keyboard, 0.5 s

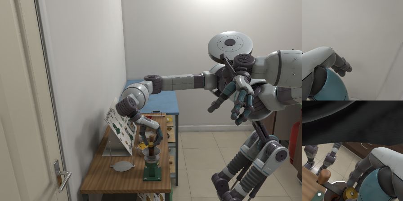R -23 679 1242, 1 100 0, 100 -1 3, 23, tips 21 36 153, 33 80 154, 8 79 154. L 237 343 823, -66 66 -35, -34 16 93, 119, tips 21 14 152, 30 -130 154, 6 -130 154. Base. Camera 1683, -1 33 94, 100 3 0

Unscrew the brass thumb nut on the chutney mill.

R> e10 z5 thumb -1 -9 2 index 1 7 1 middle 0 6 1
